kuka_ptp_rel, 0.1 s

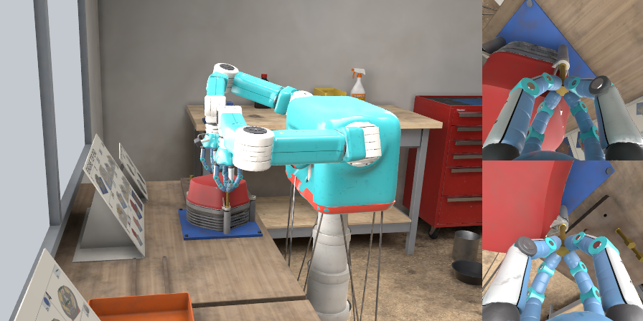R joints 100 55 -87 119 102 -76 171, 382 -147 978, 1 0 -100, 1 -100 0, 8, tips 0 -11 123, 12 0 123, 0 10 122, -11 0 122. L joints 87 36 -68 112 -87 93 -172, 366 61 979, 0 -1 -100, -8 100 -1, 9, tips 0 11 123, 11 0 123, 0 -12 123, -11 0 123. Torso joints 427. Base. Camera 600 1528 1469, -18 -95 -26, -98 17 3

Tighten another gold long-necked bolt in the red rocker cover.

R: PTP_REL {A1 -0.29, A2 0.08, A3 0.31, A4 0.07, A5 -0.11, A6 -0.19, A7 -3.40}
R: GRIP(8.4)
R: SET_thumb({thumb_x 0.0, thumb_y -4.5, thumb_z 1.5})
R: SET_index({index_x 5.0, index_y 0.5, index_z 2.0})
R: SET_middle({middle_x 0.0, middle_y 5.0, middle_z 2.0})
R: SET_ring({ring_x -5.1, ring_y 0.5, ring_z 2.0})
L: PTP_REL {A1 0.13, A2 -0.18, A3 -0.17, A4 -0.09, A5 -0.10, A6 0.00, A7 3.71}
L: GRIP(8.9)
L: SET_thumb({thumb_x 0.0, thumb_y 4.1, thumb_z 1.5})
L: SET_index({index_x 5.6, index_y 0.0, index_z 2.5})
L: SET_middle({middle_x 0.0, middle_y -5.1, middle_z 2.1})
L: SET_ring({ring_x -5.1, ring_y 0.0, ring_z 2.5})
